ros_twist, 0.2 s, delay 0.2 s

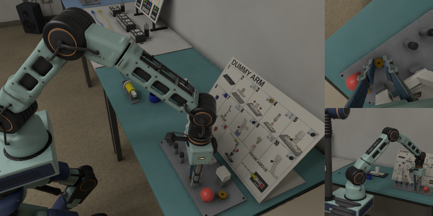R 493 -310 31, 0 0 -100, 34 94 0, 23. Base. Camera 203 -707 716, 32 70 -64, 91 -41 0

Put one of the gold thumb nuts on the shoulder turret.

twist: {linear: {x: -0.002, y: 0.001, z: 0.037}, angular: {x: 0.00, y: 0.00, z: 0.02}}
gripper: {position: 0.014}
cmd_vel: {linear: {x: 0.000, y: 0.000}, angular: {z: 0.00}}
